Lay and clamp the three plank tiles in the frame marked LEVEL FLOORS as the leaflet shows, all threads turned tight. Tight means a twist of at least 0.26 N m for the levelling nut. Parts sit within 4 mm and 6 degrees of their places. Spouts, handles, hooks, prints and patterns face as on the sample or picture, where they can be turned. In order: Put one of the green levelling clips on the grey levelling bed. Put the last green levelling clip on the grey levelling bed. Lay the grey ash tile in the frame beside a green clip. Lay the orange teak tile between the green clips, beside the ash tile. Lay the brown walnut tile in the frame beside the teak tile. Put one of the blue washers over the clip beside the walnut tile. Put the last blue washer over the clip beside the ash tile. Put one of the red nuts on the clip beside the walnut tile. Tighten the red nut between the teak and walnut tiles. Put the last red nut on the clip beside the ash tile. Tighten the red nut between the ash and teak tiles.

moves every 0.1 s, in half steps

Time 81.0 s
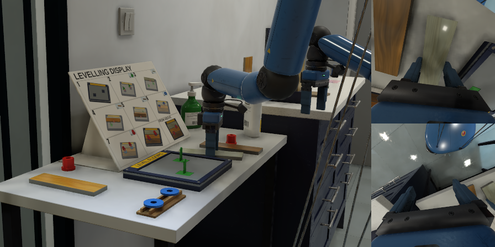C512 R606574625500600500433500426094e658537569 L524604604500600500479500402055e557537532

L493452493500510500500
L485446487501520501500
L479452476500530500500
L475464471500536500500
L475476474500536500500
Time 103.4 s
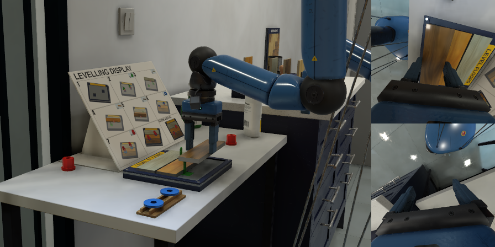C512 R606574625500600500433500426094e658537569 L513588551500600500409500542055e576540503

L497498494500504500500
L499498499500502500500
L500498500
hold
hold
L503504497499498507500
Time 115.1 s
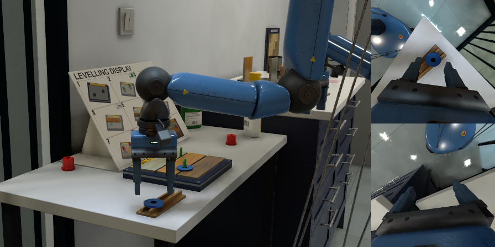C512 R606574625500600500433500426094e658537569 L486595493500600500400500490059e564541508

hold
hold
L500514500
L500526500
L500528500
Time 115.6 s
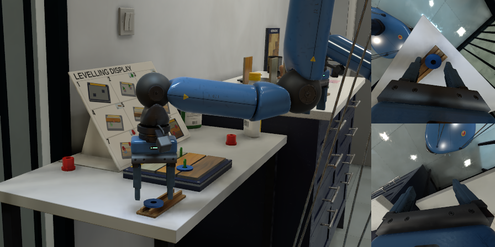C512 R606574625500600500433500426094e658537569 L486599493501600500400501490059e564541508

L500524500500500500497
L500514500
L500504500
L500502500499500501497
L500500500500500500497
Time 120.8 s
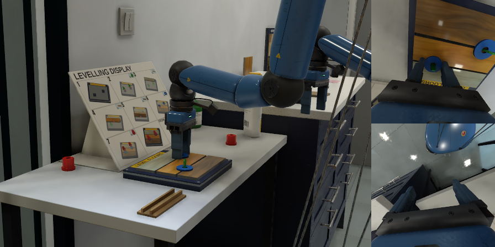C512 R606574625500600500433500426094e658537569 L500598575500600500459500409043e557540519

hold
hold
hold
L501486501
L504464504500498500500
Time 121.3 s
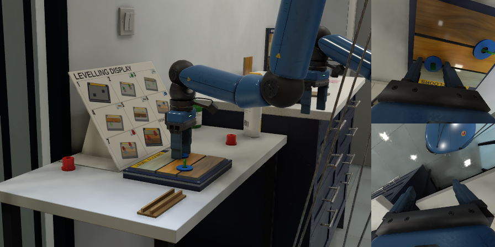C512 R606574625500600500433500426094e658537569 L501597575500600500459500409053e557540519

L517454526500490500500
L538460558500480500500
L553474583500472500500
L559490591500468500500
L559502591500468500497
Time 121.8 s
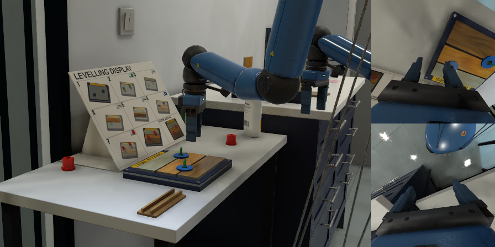C512 R606574625500600500433500426094e658537569 L511589592500600500478500402053e556538526

L559506591501468499500
L559510591501468499500
L559512591501468499500
L559512591501468499497
L559512591501466501500
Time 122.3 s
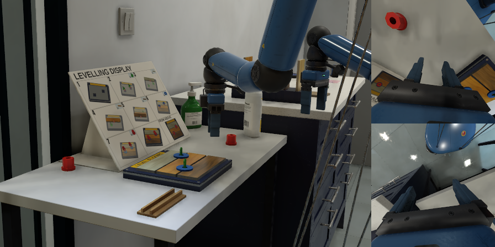C512 R606574625500600500433500426094e658537569 L528592617500600499509499400047e555533543

L557512590501468501500
L557510590501468499500
L550508577501472499500
L536506557501480499500
L522504534501488499497
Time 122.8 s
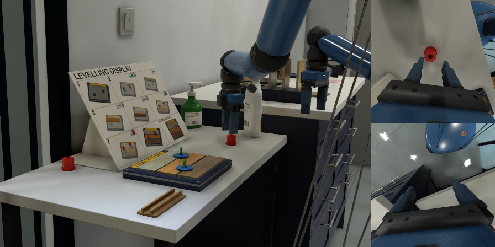C512 R606574626500600500433500426094e658537569 L542595639500600499536499407047e557523562

L510502516503494500500
hold
L500500500500500500500
hold
hold
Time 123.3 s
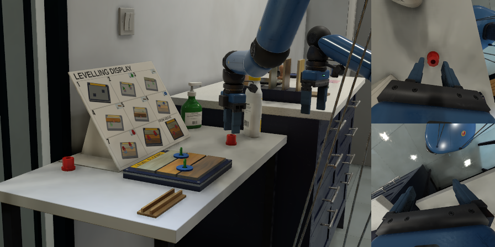C512 R606574625500600500433500426094e658537569 L543595641500600500539500408044e557521564

L500500500
hold
hold
L500514500500506500500
L500528500500512500500
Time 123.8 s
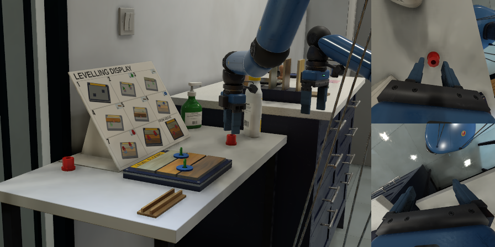C512 R606574625500600500433500426094e658537569 L543596642500600500537500407044e557521565

L500534500500510500500
L500534500500504500496
L500522500
L500508500
L500502500
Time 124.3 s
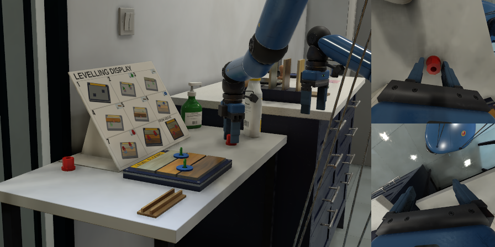C512 R606574626500600500433500426094e658537569 L543603642500600500533500405044e557519567

hold
L500500500500500500496
hold
L500498500500500500496
hold
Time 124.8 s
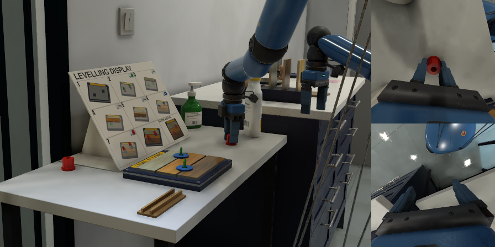C512 R606574625500600500433500426094e658537569 L543603642500600500533500405032e557519567

L501500499500500500496
hold
L500500500500500500496
L500500500
L499496499
L496478493500496500500
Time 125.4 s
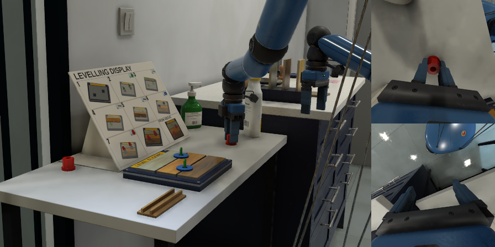C512 R606574625500600500433500426094e658537569 L543603642500600500533500405029e557519567

L493460482500492500500
L482456453500482500500
L470460426500472500500
L463470411500466500500
L461480409500464500500
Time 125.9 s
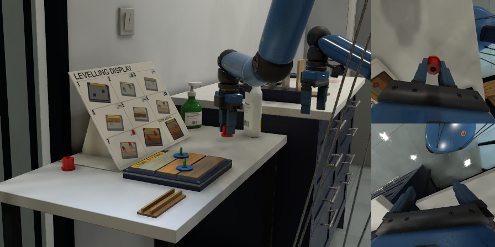C512 R606574625500600500433500426094e658537569 L537593627500600501551501414029e557531549

L461486409499464501500
L461488412497464500500
L463488411499464499500
L461488409500464500500
L461488409499464501500
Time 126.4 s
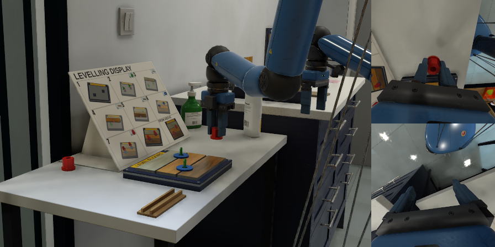C512 R606574626500600500433500426094e658537569 L526589602500600501577500436029e559538529

L461488409499464501500
L461490409499464501500
L463492411499466499500
L461496412499466499500
L463500411499464501500
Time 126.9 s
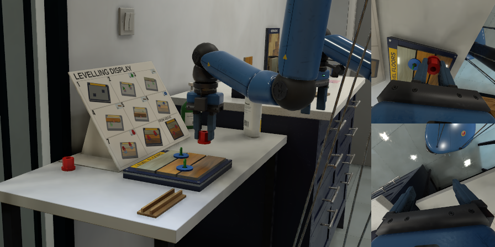C512 R606574625500600500433500426094e658537569 L516586577501600501594499466029e564541514

L463500411499464501500
L461502412499466501500
L463504413499466501500
L465504419499468501500
L472504437499476501500
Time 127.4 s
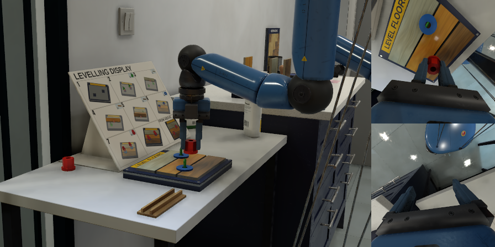C512 R606574625500600500433500426094e658537569 L506587552500600500600500499029e571541507

L481502460499484501500
L490500479500490500500
L494500491
hold
L500500500
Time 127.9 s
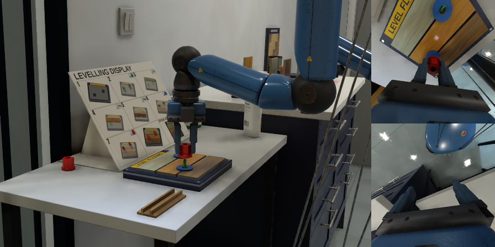C512 R606574625500600500433500426094e658537569 L503587546500600500600500507029e572541507

hold
hold
L500500500499458499500
L500500500499416499500
L500500500500402500500
L500500500500408500500
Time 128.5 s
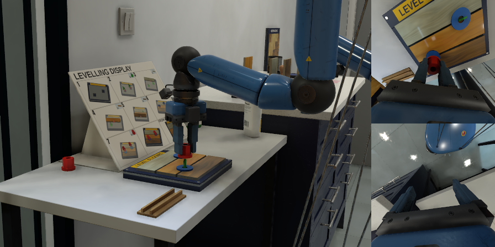C512 R606574625500600500433500426094e658537569 L503587546500600500583500555029e571541507

L500506500500444500500
L500514500
L501520499
L500520500
L500518500
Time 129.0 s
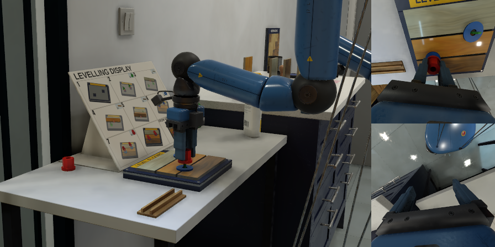C512 R606574625500600500433500426094e658537569 L503591546500600500567500574029e572541507

L500514500
L501508499
hold
L500506500
hold
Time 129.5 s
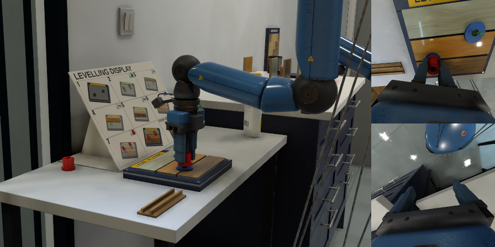C512 R607574625500600500433500426094e658537569 L503593546500600500567500574029e572541507

L500506500500506500504
L500506500500546500500
L500506500500588500500
L500506500500606500500
L500506500500610500500
